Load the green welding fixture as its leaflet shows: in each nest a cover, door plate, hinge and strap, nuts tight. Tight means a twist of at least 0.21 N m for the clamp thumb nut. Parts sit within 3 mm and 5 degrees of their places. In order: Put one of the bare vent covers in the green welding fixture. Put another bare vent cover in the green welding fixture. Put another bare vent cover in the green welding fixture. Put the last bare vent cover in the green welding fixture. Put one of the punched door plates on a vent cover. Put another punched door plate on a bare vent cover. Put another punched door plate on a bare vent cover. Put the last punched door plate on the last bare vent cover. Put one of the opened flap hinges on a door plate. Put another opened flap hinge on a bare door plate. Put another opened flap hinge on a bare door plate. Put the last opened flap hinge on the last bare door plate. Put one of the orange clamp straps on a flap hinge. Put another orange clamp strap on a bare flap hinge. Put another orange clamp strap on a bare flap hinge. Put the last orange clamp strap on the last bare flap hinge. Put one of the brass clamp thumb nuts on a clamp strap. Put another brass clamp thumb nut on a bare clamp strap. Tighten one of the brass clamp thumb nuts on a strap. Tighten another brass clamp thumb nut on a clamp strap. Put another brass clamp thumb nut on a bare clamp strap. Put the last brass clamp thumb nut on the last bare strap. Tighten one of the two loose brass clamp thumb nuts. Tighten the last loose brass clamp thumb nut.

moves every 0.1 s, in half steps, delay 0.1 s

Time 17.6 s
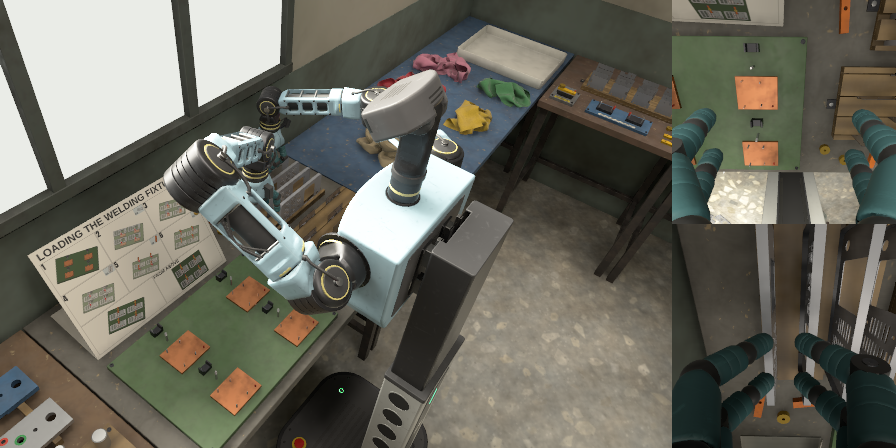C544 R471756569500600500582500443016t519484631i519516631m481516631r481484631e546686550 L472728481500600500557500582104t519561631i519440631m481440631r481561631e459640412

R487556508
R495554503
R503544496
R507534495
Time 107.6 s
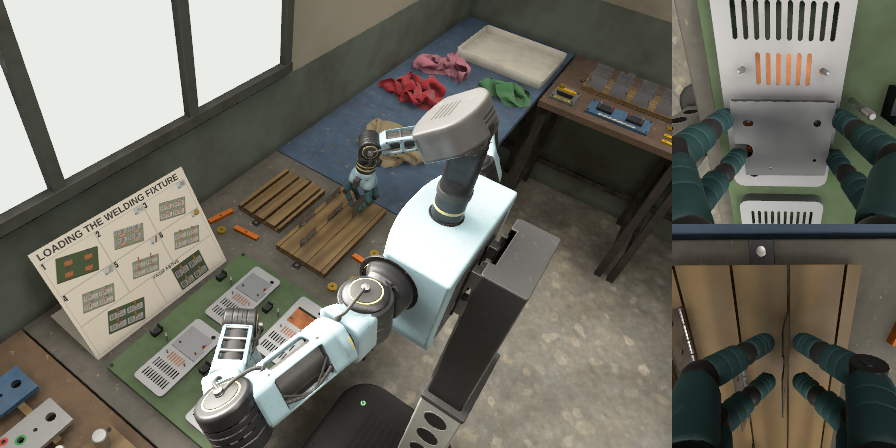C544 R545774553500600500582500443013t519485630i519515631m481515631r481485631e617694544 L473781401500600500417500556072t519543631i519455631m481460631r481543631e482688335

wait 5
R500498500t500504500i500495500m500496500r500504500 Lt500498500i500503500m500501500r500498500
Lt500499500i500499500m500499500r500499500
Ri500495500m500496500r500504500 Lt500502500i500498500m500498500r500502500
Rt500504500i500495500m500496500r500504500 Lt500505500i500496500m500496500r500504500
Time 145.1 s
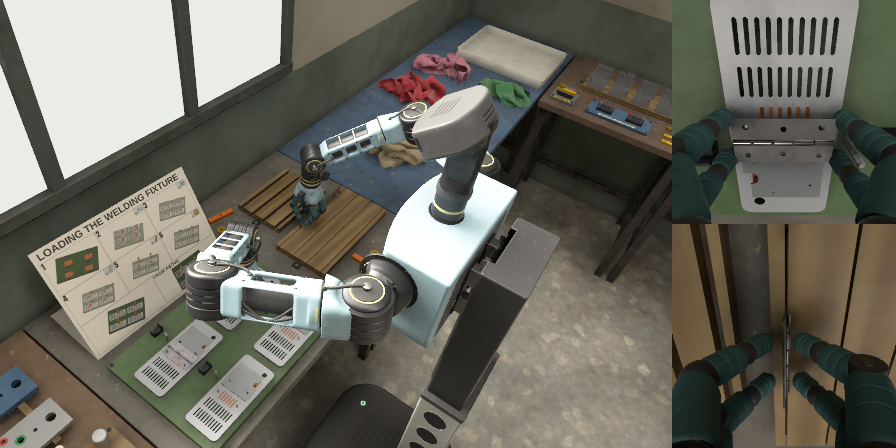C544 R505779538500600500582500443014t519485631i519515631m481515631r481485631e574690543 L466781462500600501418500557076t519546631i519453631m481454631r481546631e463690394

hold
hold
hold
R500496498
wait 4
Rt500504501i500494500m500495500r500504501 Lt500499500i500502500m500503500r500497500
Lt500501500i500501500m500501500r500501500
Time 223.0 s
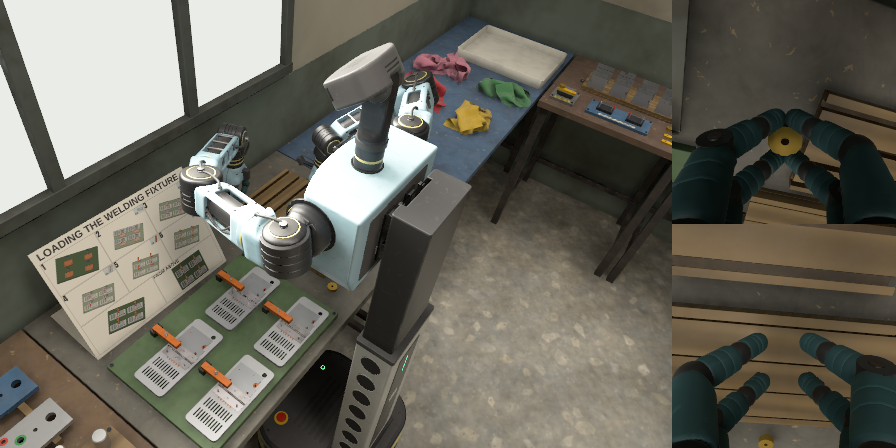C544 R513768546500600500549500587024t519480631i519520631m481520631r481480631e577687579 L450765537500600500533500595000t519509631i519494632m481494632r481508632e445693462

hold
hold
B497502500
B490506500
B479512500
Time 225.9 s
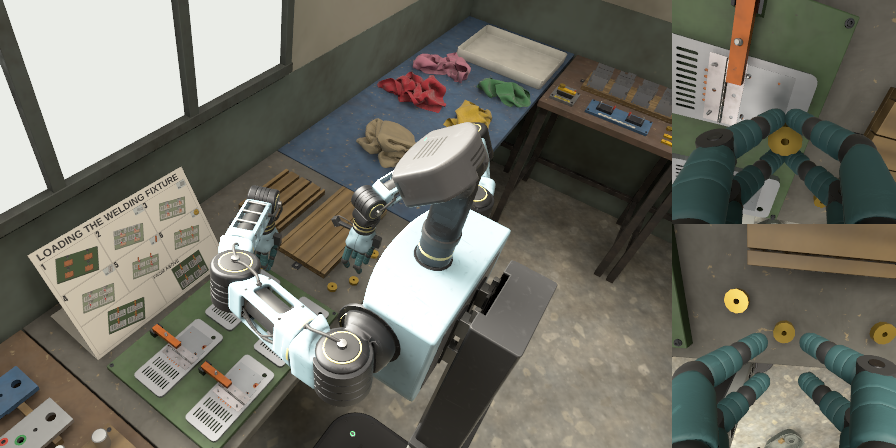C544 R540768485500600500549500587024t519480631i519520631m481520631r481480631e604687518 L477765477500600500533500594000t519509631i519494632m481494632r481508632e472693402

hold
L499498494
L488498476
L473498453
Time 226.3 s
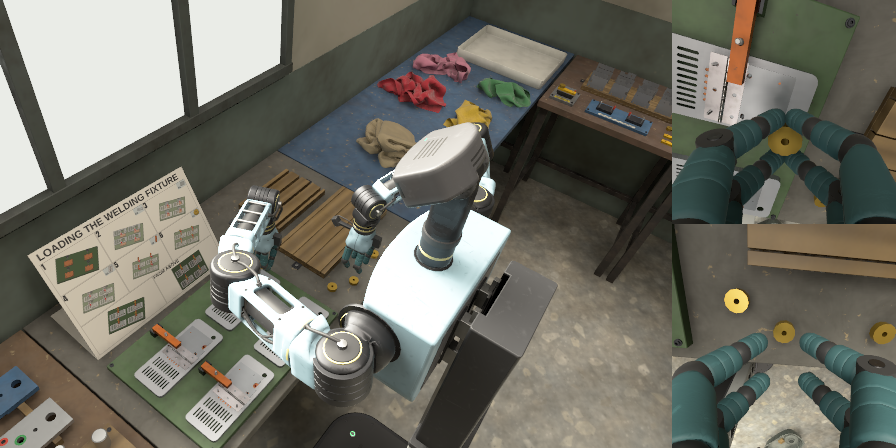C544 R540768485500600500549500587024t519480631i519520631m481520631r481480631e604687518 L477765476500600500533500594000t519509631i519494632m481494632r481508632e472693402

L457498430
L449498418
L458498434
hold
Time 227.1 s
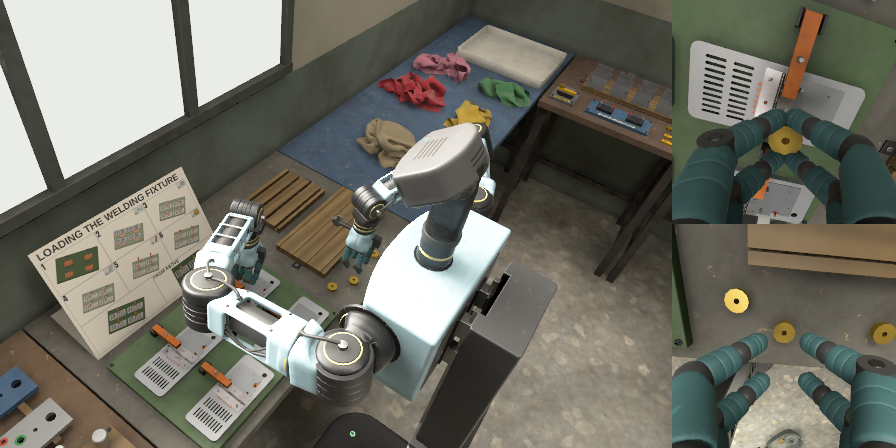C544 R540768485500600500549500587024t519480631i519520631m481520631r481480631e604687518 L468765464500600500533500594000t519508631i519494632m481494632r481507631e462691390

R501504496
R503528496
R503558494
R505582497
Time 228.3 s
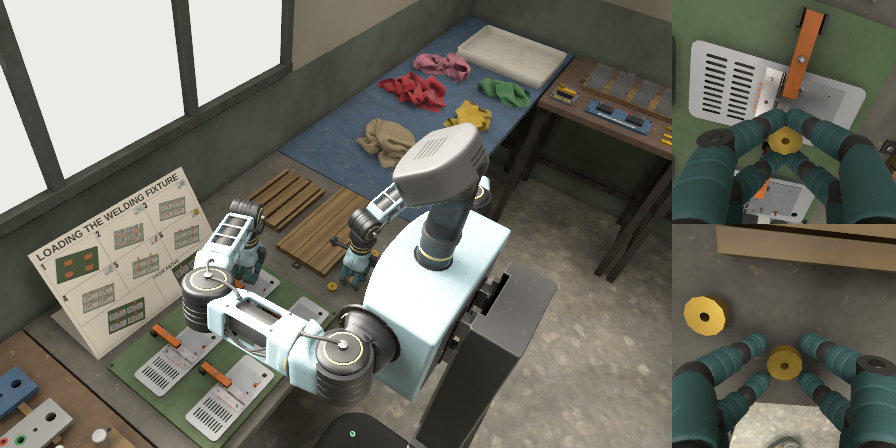C544 R541787485500600500548500588024t519480631i519520631m481520631r481480631e598693519 L468765464500600500533500594000t519508631i519494632m481494632r481507631e462691390

Rt500504500i500495500m500494500r500505500
hold
Rt500504500i500495500r500505500
Rt500504500i500495500m500494500r500505500
Rt500504500i500495500m500494500r500505500
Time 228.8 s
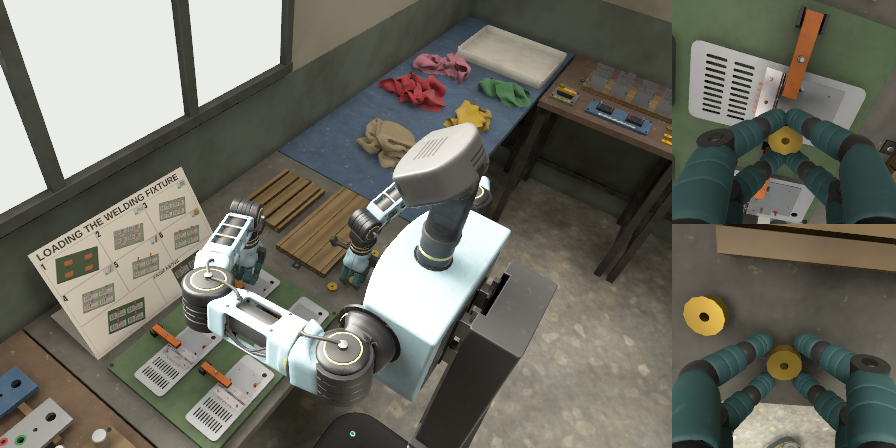C544 R541787485500600500548500588015t519484631i519515631m481515631r481485631e598693519 L468765464500600500533500594000t519508631i519494632m481494632r481507631e462691390

Rt500504500i500495500m500494500r500505500
Rt500505500i500495500m500494500r500505500
Rt500504500i500495500m500494500r500505500
Rt500505500i500495500r500506500
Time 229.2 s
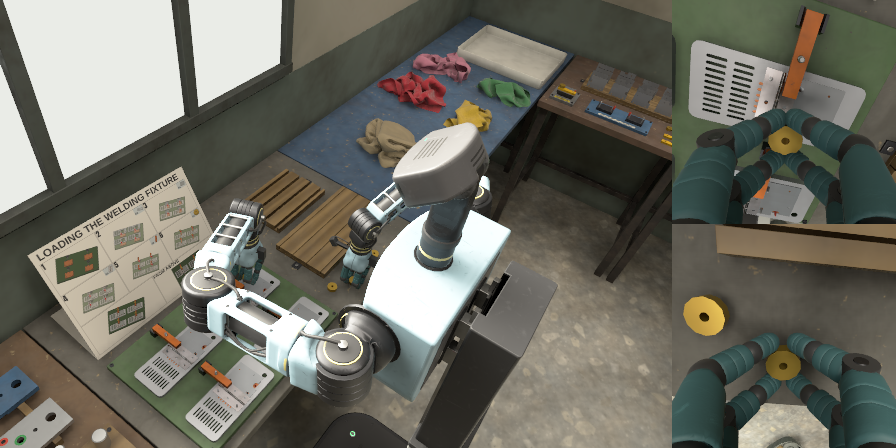C544 R541786485500600500548500588003t519490631i519509631m481508632r481491632e598693519 L468765464500600500533500594000t519508631i519494632m481494632r481507631e462691390

Rt500501500i500499499m500498499r500502499
Rt500503498i500495497m500494497r500505497
Rr500505497
Rt500504499i500493498m500493498r500506498
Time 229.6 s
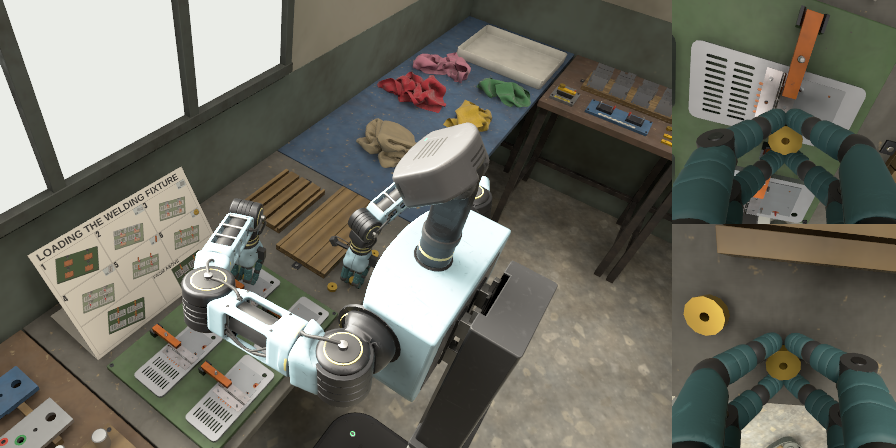C544 R541787485500600500548500588001t519491631i519508631m481507631r481492631e598693519 L468765464500600500533500594000t519508631i519494632m481494632r481507631e462691390

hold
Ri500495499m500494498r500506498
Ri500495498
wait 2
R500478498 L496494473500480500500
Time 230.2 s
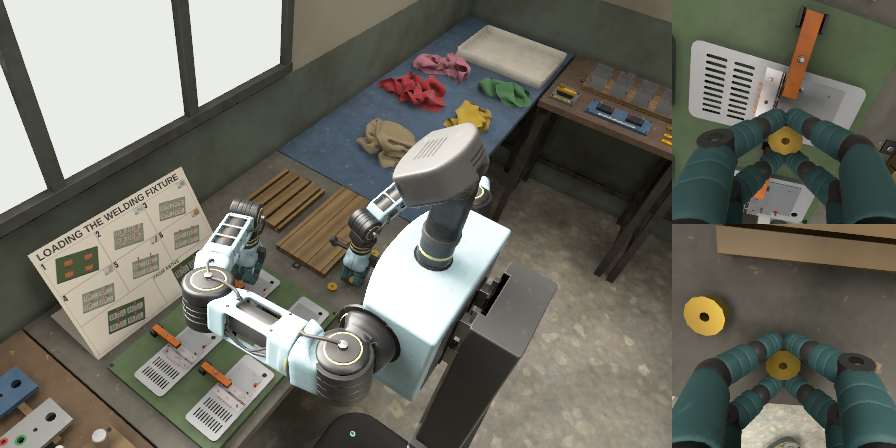C544 R541787485500600500548500588000t519492631i519507631m481506632r481492631e598693519 L468765464500600500533500594000t519508631i519494632m481494632r481507631e462691390

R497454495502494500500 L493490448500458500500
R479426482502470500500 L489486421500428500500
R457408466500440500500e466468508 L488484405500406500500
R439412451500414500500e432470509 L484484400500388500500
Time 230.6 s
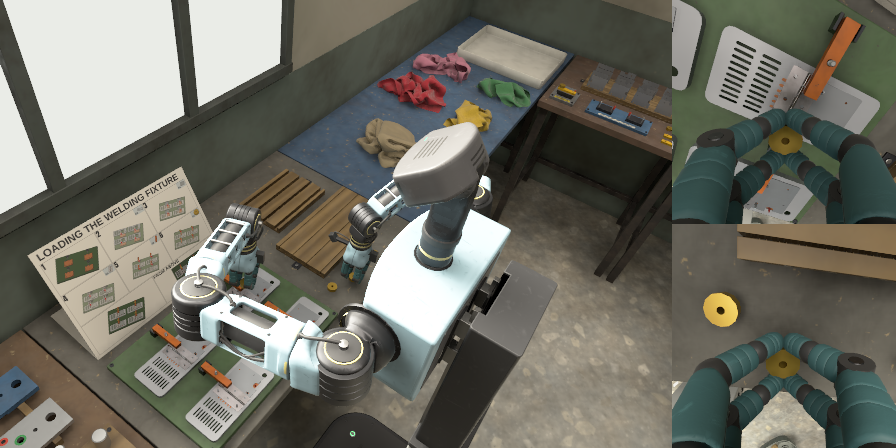C544 R539780484500600500542500591000t519493631i519507631m481506631r481493631e599692519 L467764457500600500511500599000t519508631i519494632m481494632r481507631e459690384

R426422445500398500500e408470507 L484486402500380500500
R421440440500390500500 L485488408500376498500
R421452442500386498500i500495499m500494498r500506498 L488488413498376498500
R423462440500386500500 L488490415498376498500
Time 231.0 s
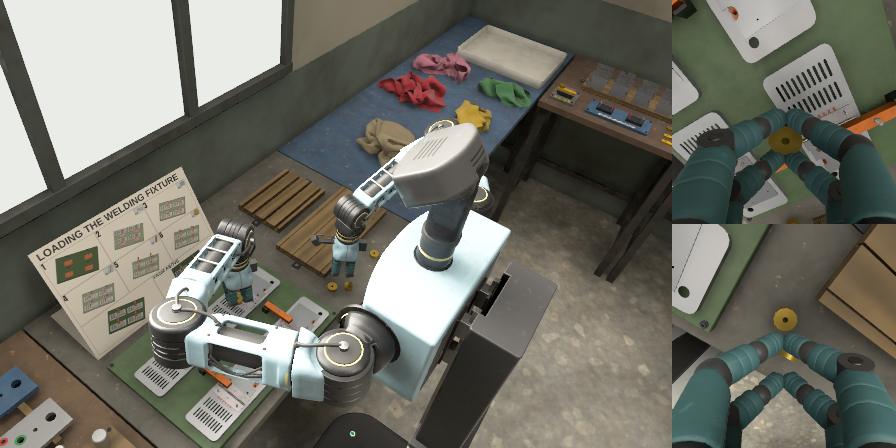C544 R528768476500600500491500600000t519493631i519506631m481506631r481493631e587687520 L464762443500600501451499587000t519508631i519494632m481494632r481507631e454689370

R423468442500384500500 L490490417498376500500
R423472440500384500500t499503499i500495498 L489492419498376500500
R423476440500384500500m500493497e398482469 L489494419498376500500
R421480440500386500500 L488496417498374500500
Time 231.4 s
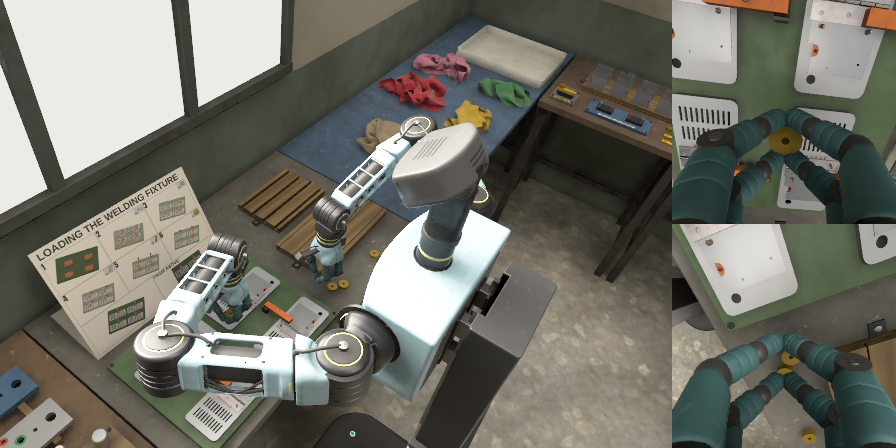C544 R516763468501600501435500576000t519493631i519505631m481506632r481493631e571685518 L462761430500600501408499540000t519508631i519494632m481494632r481507631e452688358

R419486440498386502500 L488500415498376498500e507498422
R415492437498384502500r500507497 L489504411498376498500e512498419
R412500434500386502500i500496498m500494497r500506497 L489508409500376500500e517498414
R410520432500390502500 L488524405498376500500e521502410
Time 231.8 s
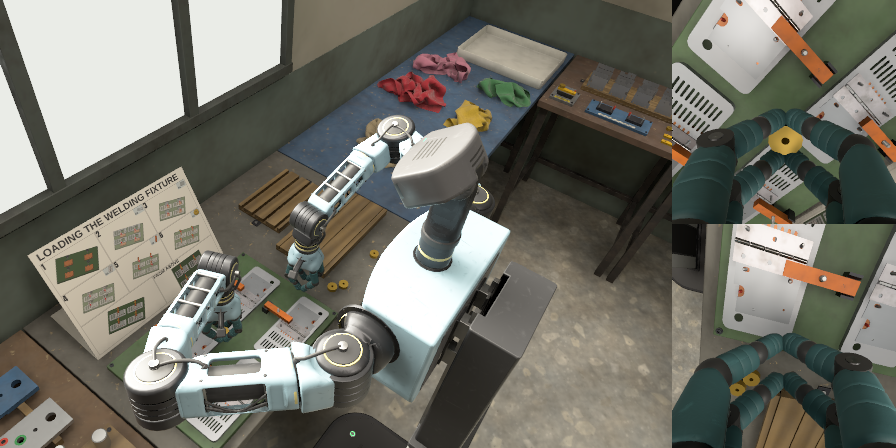C544 R503762459501600500403501526000t518493631i519505631m481505632r481493631e555683512 L460761418500600500403500476000t519508631i519494632m481494632r481507631e453688345

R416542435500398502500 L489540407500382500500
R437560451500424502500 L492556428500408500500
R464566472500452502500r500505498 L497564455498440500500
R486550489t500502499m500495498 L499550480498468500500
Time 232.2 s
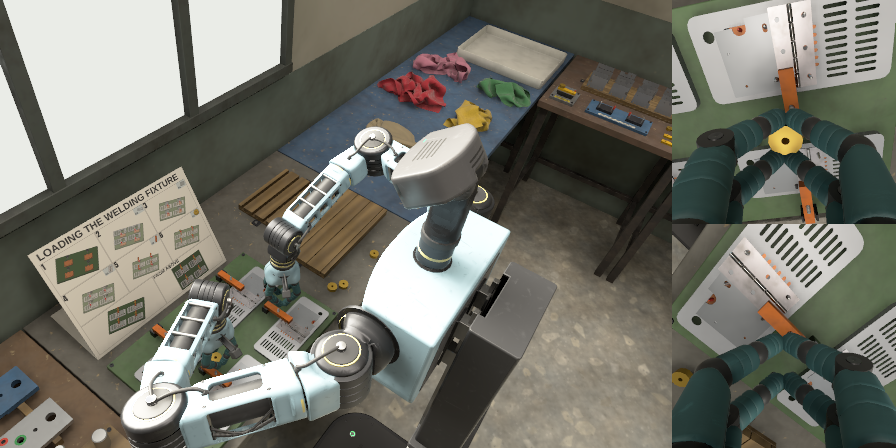C544 R490768450501600501403501476000t518493631i519506631m481505631r481493631e542686502 L458767404500600501432501426000t519508631i519494632m481494632r481507631e456689332

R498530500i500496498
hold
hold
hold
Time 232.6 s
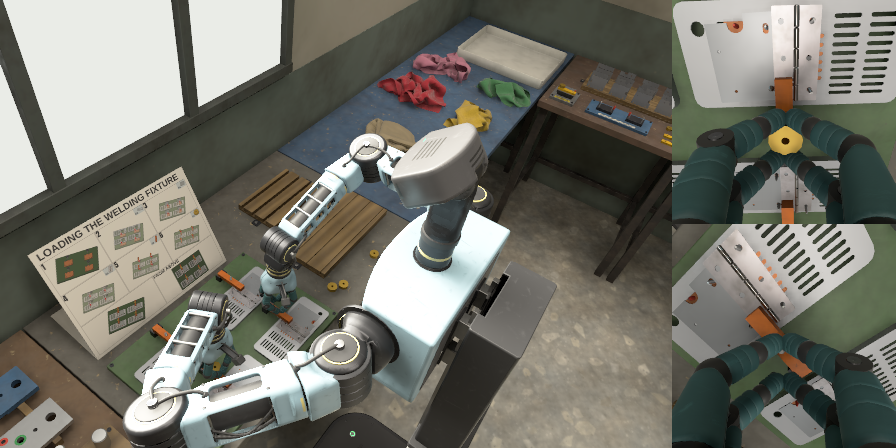C544 R489773449500600500405500470000t518493631i519506631m481505631r481493631e539689500 L458772403500600500440500420000t519508631i519494632m481494632r481507631e457691331

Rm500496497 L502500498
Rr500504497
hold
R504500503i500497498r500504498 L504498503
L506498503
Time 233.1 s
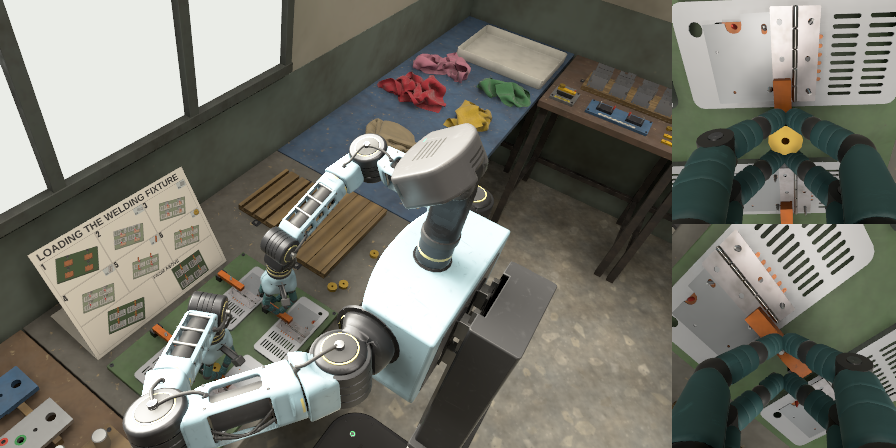C544 R489773449500600500405500470000t518493631i519506631m481506630r481493630e540690500 L457772403500600500440500420000t519508631i519494632m481494632r481507631e457691331

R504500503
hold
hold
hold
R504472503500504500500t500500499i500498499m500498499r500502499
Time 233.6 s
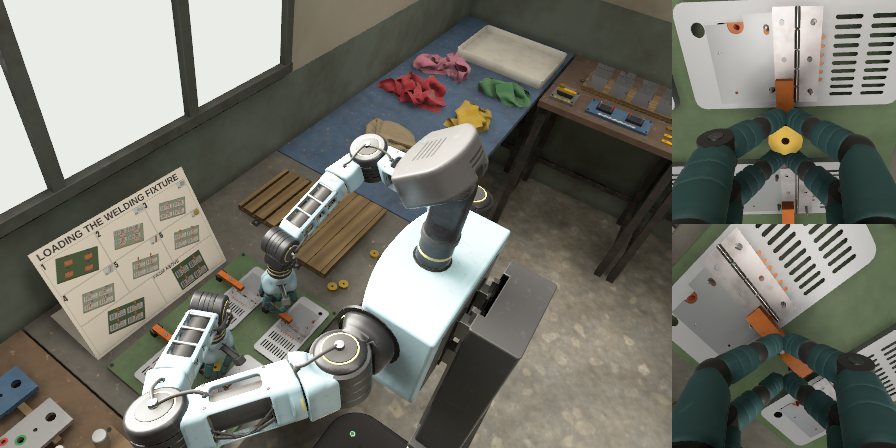C544 R489773450500600500405500470000t518493631i519506630m481506630r481493631e540690500 L458772403500600500440500420000t519508631i519494632m481494632r481507631e457691331

R511446508500512500500t500494500i500505500m500506500r500495500
R542432529500540500500t500488501i500513501m500514501r500487501
R576438555500570500500t500488501i500514501m500516501r500485501
R601458574500600500500t500492500m500511500r500489500
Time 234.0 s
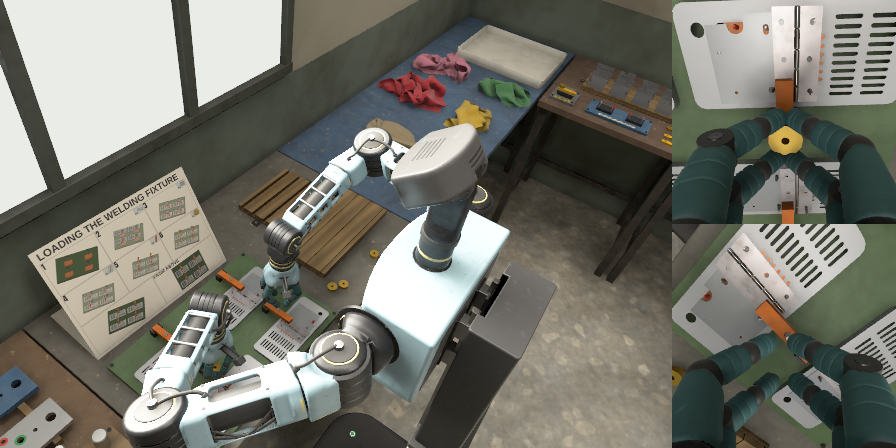C544 R492766452500600501402500480013t518485631i519513631m481514631r481486631e542687502 L458772403500600500440500420000t519508631i519494632m481494632r481507631e457691331

R614480584498618500500r500495500
R616498582498628500500
R614510582498632498500
R618518583500632498500m500499500r500501500e638506548
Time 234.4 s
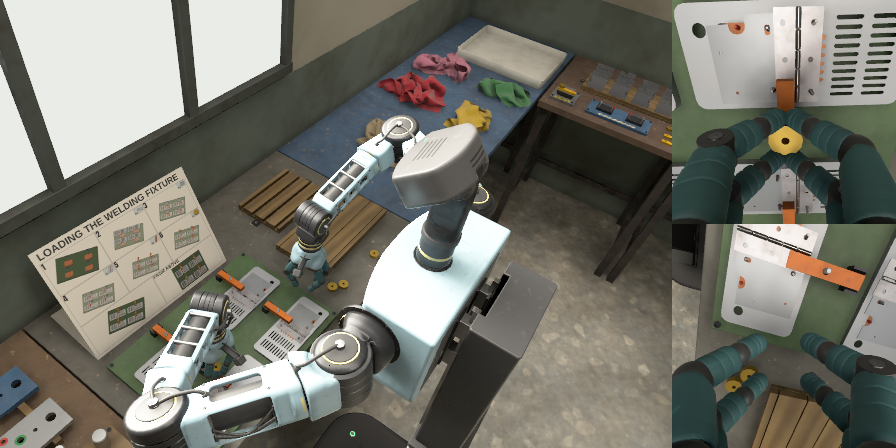C544 R508762464499600500408499538025t518479631i519520631m481522631r481478631e558684513 L458772403500600500440500420000t519508631i519494632m481494632r481507631e457691331

R620522585500630498500e648506537
R616524580500614498500t500501500
R607524573500594498500m500499500r500501500
R578520552500562498500i500499500
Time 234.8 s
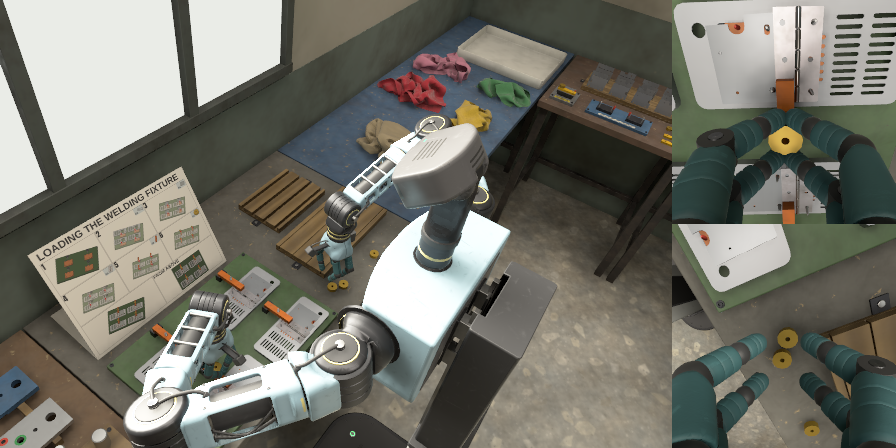C544 R525766476499600500450500587025t518480631i519521631m481521631r481479631e580685520 L458772403500600500440500420000t519508631i519494632m481494632r481507631e457692331

hold
hold
R506502503500506498500
hold
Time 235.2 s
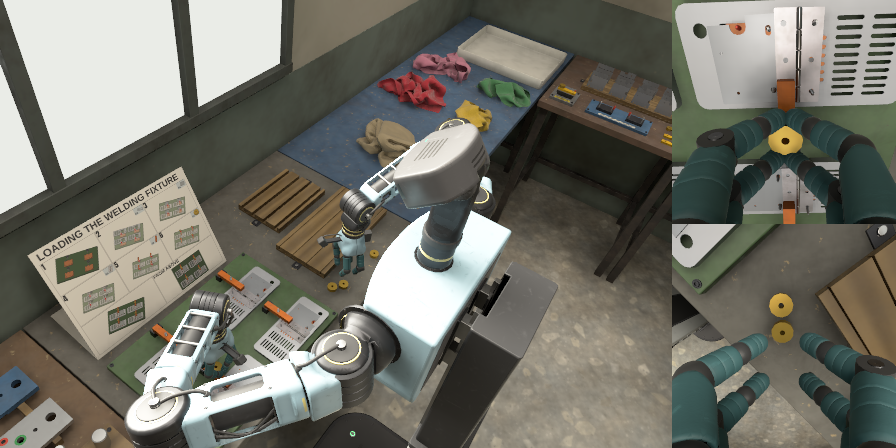C544 R533768481499600500468500595024t518480631i519520631m481520631r481480631e593686520 L458772403500600500440500420000t519508631i519494632m481494632r481507631e457692331

hold
R504528499
R505558497
R505584497
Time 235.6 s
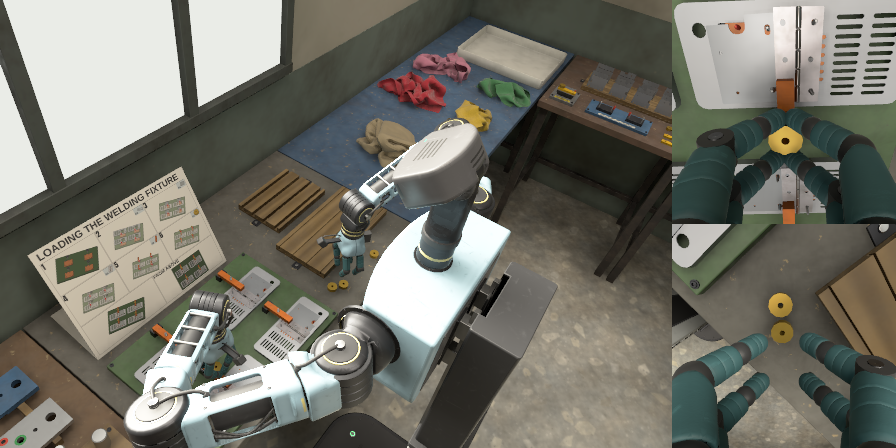C544 R533769481500600500469500595024t518480631i519520631m481520631r481480631e593686520 L458772403500600500440500420000t519508631i519494632m481494632r481507631e457692331

R505592497
R504582499
R504566499
R504542499
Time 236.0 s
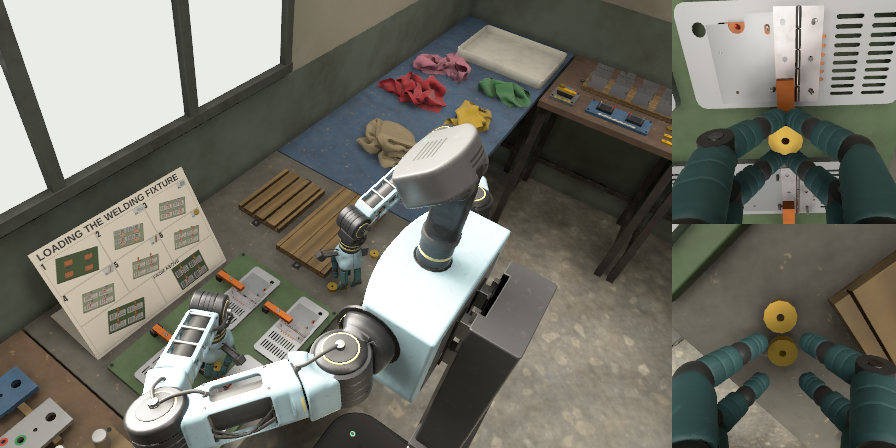C544 R533783481501600500469500595024t518480631i519520631m481520631r481480631e589691520 L458772403500600500440500420000t519508631i519494632m481494632r481507631e457692331

hold
hold
hold
hold
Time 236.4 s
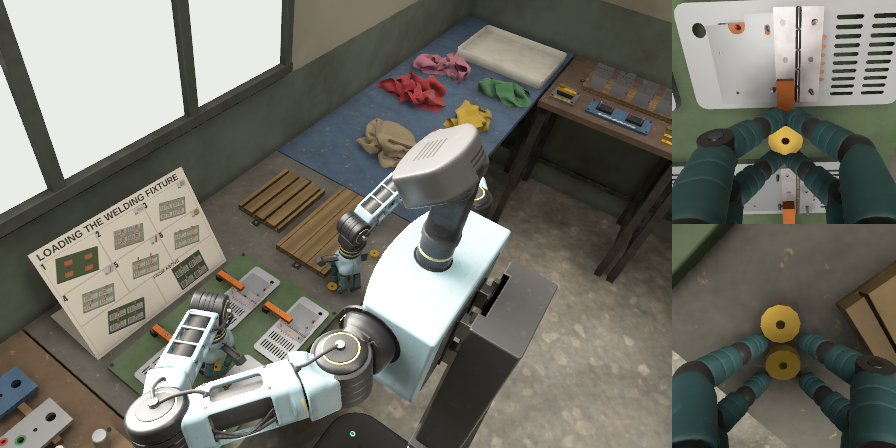C544 R533787481500600500469500595024t518480631i519520631m481520631r481480631e587693519 L458772403500600500440500420000t519508631i519494632m481494632r481507631e457692331

hold
Rt500505500i500495500m500496500r500505500
hold
Rt500505500i500494500m500496500r500505500
Rt500505500i500494500m500496500r500505500
Rt500505500i500494500m500496500r500505500
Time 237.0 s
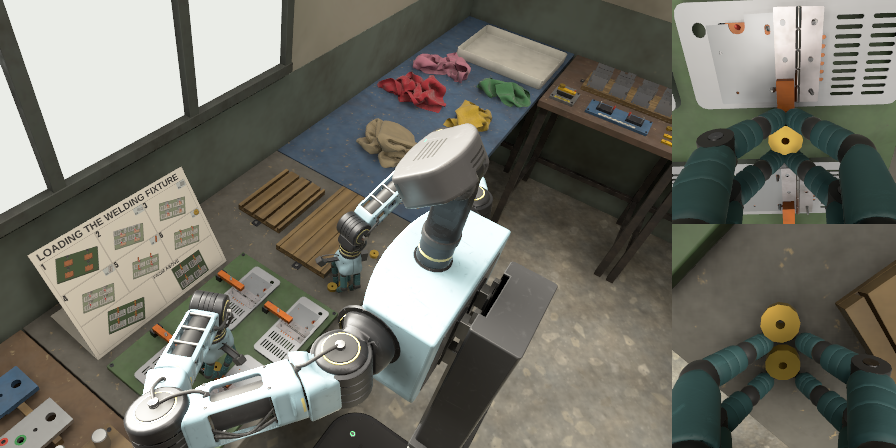C544 R533787481500600500469500595015t518485631i519516631m481517631r481484631e588693519 L458772403500600500440500420000t519508631i519494632m481494632r481507631e457692331

R500500498t500505500i500494500m500496500r500505500
Rt500505500i500494500m500496500r500505500
Rt500505500i500494500m500496501r500505500
Rt500505500i500494500m500496501r500505500
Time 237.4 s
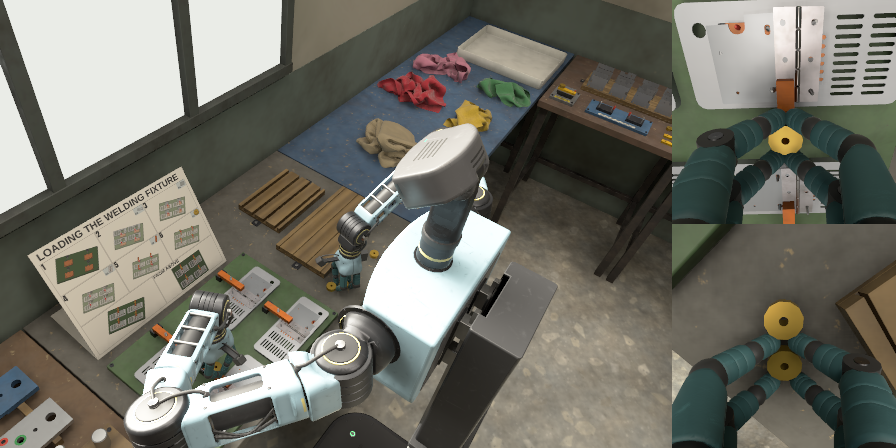C544 R533787481500600500469500595004t518490631i519510632m481512631r481490631e588693519 L458772403500600500440500420000t519508631i519494632m481494632r481507631e457692331

Rt500504500i500499499m500495500r500500499
Rm500494499r500499499
Rt500504498i500493497m500495498r500506498
Rt500504498i500491497m500494497r500508498
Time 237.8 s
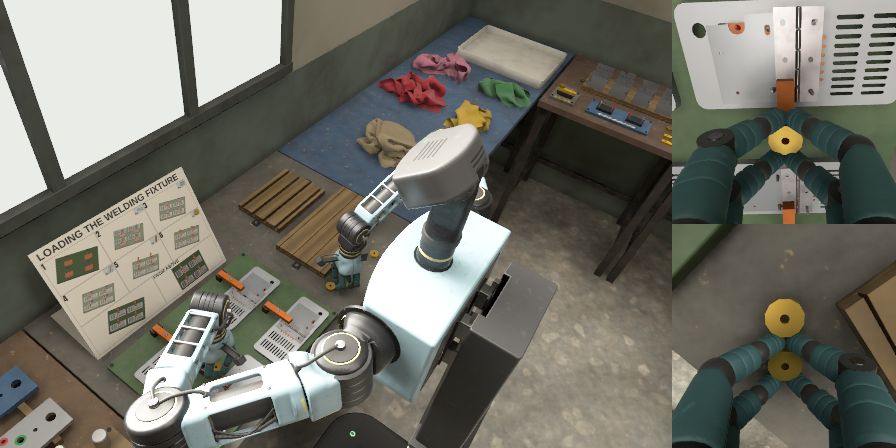C544 R533786481500600500469500595000t518494632i519510632m481509632r481490631e588693519 L458772403500600500440500420000t519508631i519494632m481494632r481507631e457692331

hold
hold
R502474500e504482503 L502486500
R498444498500496500500 L502476498500498500500
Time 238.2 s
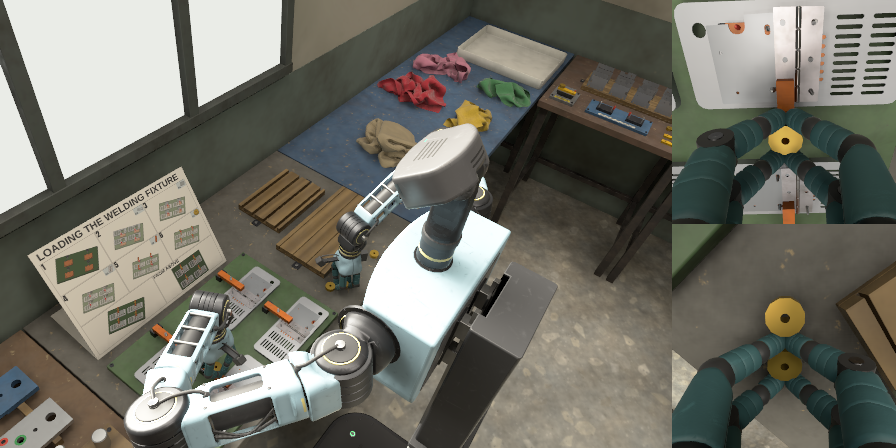C544 R533786481500600500469500595000t519494631i519508631m481508631r481493631e588693519 L458772403500600500440500420000t519508631i519494632m481494632r481507631e457691331

R481410483500476500500 L500470498500488500500
R457392464500452500500 L500474498500478500500
R426396443500420500500 L500486498502464500500
R405412427500396500500 L498502500500458500500
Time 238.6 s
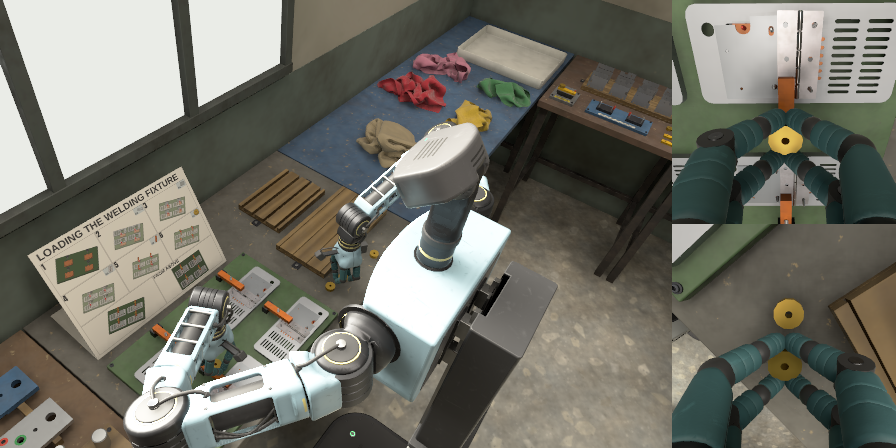C544 R530774478500600500457500590000t519494631i519508632m481508631r481493631e584687520 L458768403500600500445500416000t519508631i519494632m481494632r481507631e457690330

R390434417500380500500 L500518500500464500500
R387452412500372500500e353474459 L500526498
R383466409500370500500 L502522498
R382480407500370502500
